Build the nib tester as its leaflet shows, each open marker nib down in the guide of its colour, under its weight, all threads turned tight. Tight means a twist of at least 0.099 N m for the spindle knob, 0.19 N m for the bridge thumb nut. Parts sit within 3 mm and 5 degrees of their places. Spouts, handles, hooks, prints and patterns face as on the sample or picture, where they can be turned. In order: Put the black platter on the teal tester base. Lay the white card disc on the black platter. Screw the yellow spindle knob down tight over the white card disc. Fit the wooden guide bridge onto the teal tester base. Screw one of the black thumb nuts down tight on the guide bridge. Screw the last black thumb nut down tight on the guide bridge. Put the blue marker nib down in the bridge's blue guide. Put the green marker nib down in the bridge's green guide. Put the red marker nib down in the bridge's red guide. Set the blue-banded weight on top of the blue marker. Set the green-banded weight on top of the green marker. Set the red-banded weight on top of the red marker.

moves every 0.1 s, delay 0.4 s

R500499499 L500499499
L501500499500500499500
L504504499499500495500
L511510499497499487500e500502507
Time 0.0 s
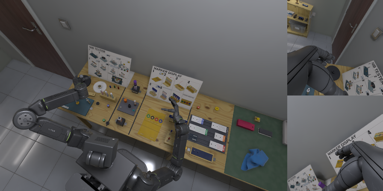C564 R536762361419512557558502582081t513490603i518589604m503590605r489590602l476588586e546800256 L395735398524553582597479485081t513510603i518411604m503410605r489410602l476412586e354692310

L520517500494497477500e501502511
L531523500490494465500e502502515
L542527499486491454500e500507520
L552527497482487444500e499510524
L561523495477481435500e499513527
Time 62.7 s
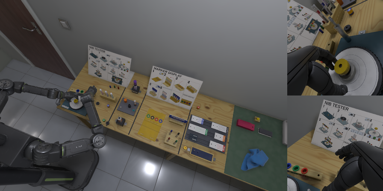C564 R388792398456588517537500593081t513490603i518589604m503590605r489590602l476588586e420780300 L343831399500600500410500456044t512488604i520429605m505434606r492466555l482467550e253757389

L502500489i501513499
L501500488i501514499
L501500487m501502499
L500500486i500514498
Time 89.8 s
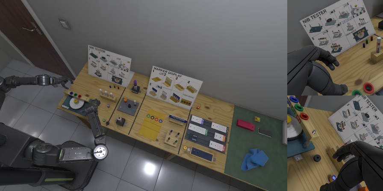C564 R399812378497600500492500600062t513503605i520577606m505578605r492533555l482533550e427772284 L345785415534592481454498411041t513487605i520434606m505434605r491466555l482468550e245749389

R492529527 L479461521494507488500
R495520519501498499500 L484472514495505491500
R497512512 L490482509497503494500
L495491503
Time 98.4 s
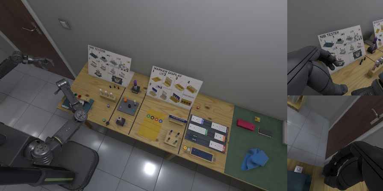C564 R326811416500600500428500569022t513520605i520555606m505553605r491535547l482535543e384777340 L318759435552576462442500419041t513487605i520434606m505434605r491466555l482468550e227747384

R500506499t502524492i498486495m500490496r500501500
R500506498
R500506498
R501506498
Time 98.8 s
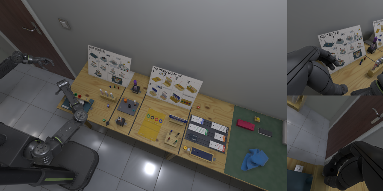C564 R326813416500600500428500569022t513520605i520555606m505553605r491535547l482535543e384778339 L318759435552576462442500419041t513487605i520434606m505434605r491466555l482468550e227747384

R501504499
R501502499
hold
hold
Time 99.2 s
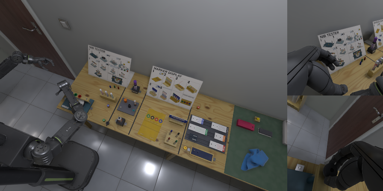C564 R326815416500600500428500569022t513520605i520555605m505553605r491536547l482535543e384779339 L318759435552576462442500419041t513487605i520434606m505434605r491466555l482468550e227747384

R501501499500507500500 L501500499
R501501499500514500500
R501501499500520500500
R501501499500521500500
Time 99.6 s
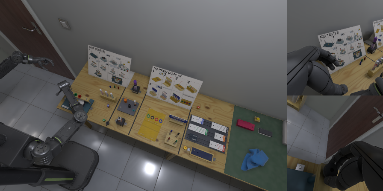C564 R326816416500600500428500569022t513520605i520555605m505553605r491536547l482535543e383779339 L318759435552576462442500419041t513487605i520434606m505434605r491466555l482468550e227747384

R501501499500522500500
R501501498501522500500
R501501498501522500500
R501501499500521500500
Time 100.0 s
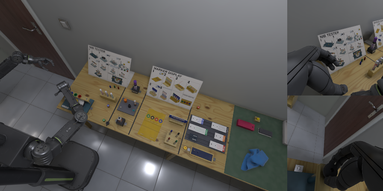C564 R326816416500600500439500579022t513519605i520555605m505553605r491536547l482535543e384781338 L318759435552576462442500419041t513487605i520434606m505434605r491466555l482468550e227747384

R501501499500521500500t504524492e497498503
R501501499500520500500e499493505
R501501499500515500500
hold
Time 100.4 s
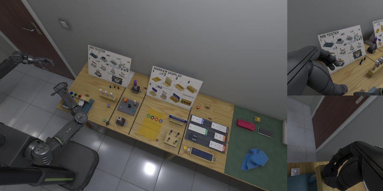C564 R327816416500600500460500592022t512519605i520554605m505553605r491536547l482535543e383783337 L318759435552576462442500419041t513487605i520434606m505434605r491466555l482468550e227747384

hold
hold
hold
R500500498t502513497i499493498m500496498e501497501
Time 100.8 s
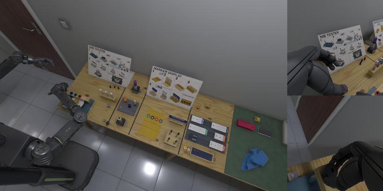C564 R327816416500600500480500598022t513519604i520554605m505552605r491536547l482535543e383781338 L318759435552576462442500419041t513487605i520434606m505434605r491466555l482468550e227747384

R499500496t499500500i500499500m500499500e503495501
R500501491t500499500i500501500m500501500e507494500
R502501487t500498500i500502500m500501500e511495498
R508501488t501498500i500501500m500501500
R514501490500500500500t500497500i500500499m500500499
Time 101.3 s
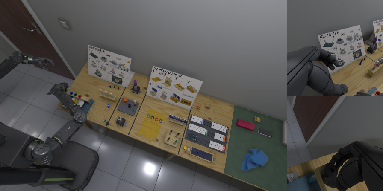C564 R327816416500600500481500598023t513519604i520554605m505553605r491536547l482535543e383780338 L318759435552576462442500419041t513487605i520434606m505434605r491466555l482468550e227747384

R518501491t500494500i499503499m500505499r500499503l500499503
R517501489t500497500i498500499m500506498
R513500487t500498500i497497499m500506499r500498506l500499503
R507500486t500501500i498494499m500502500l501499504
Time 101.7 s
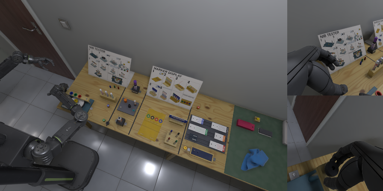C564 R328816414500600501481499598033t513517605i522563606m506560606r491536547l482535543e387779337 L318759435552576462442500419041t513487605i520434606m505434605r491466555l482468550e227747384

R500500485i499492499r500500503l500499503
R494500486i500493499r500500502
R487499487r500500502l500500501
R482499489i502496500l501500501
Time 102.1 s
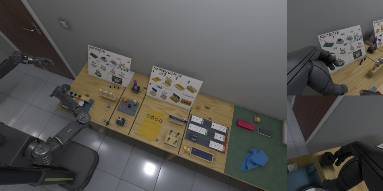C564 R333816411500600501482499598042t513513604i519570605m506565605r491534551l481534546e392780334 L318759435552576462442500419041t513487605i520434606m505434605r491466555l482468550e227747384

R477499491i504498500
R476500496i504504501r500500501e488495510
R476501501i503506502l500500501e488490513
R478503506i502506502m502508502e487488514
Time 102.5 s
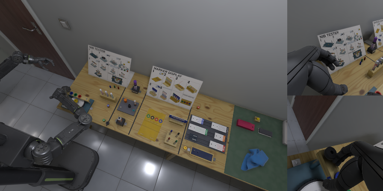C564 R332816407500600501482499598036t513514605i516560604m505565605r491534554l481533549e392781334 L319759435552577462442500419041t513487605i520434606m505434605r491466555l482468550e227747384

R485503511i500503501m502514504l500499501
R493504513m502518505
R503504514m502520505
R510504513m501517504
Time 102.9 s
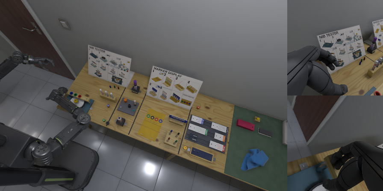C564 R325815406500600501482499598031t513514605i521562605m504553601r491534555l482533550e388778337 L319759434552577463442500419041t513487605i520434606m505434605r491466555l482468550e227747384

R515500511m500509501
R517498507m499502500
R518498503m498493499
R519499501m498491499
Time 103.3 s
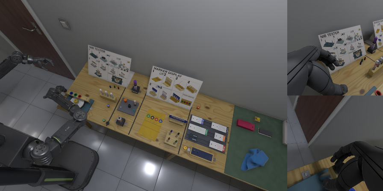C564 R322816410500600500481500598040t513514605i520564606m507569606r491534556l482533550e386777339 L318759435553576462442500419041t513487605i520434606m505434605r491466555l482468550e227747384

R520499497i499497499m499492499
R518499493i498495499
R513499489i498493499
R507499486i499492499
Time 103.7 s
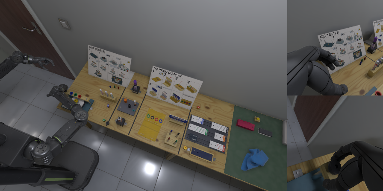C564 R327816413500600500481500598043t513514605i521568606m506571606r491534556l482533550e388777338 L318759435553576463442500419041t513487605i520434606m505434605r491466555l482468550e227747384

R499499485
R493499485i500494500
R486499486i501495500
R481499488i501497500
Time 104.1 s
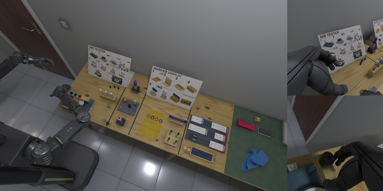C564 R333816412500600500482500598040t513514605i519568605m505565605r491534556l482533550e393777335 L318759435552576462442500419041t513487605i520434606m505434605r491466555l482468550e227747384

R478500492i503502500e489500507
R478500497i502506501e487498509
R477501501i502507501e485496511
R478502506i502507501m503508502e485494512
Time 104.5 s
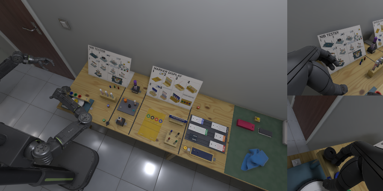C564 R332816407500600501482499598035t513514605i518557604m505565605r491534556l482533550e393778334 L319759435552577462442500419041t513487605i520434606m505434605r491466555l482468550e227747384

R485503510i500504501m502513504e488491511
R493503513m502516504e490490510
R502503514i499500500m502518505e494491507
R509503513m501517504
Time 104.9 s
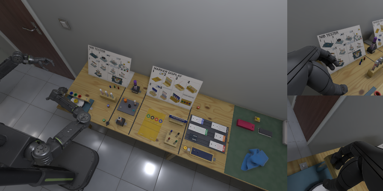C564 R325815406500600501482499598031t513514605i520562605m504554602r491534556l482533550e389777337 L319759434552577463442500419041t513487605i520434606m505434605r491466555l482468550e227747384

R509501509
Rm499503500
Rm498494499
Rm498491498
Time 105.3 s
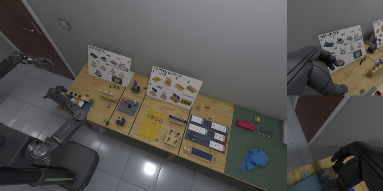C564 R322816410500600500481500598040t513514605i520565606m507568606r491534556l482533550e387774340 L317759435553576462442500419041t513487605i520434606m505434605r491466555l482468550e227747384

hold
Rm500494499
R502499498m500493499
R504499498m500493499
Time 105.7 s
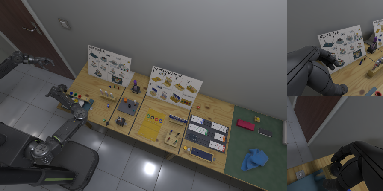C564 R324816412500600500481500598041t513514605i520565605m506571606r491534556l482533550e387774340 L318759435552576462442500419041t513487605i520434606m505434605r491466555l482468550e227747384

R506500499m499492499
R508500500
R509500500m499491498
R509500499m499490498
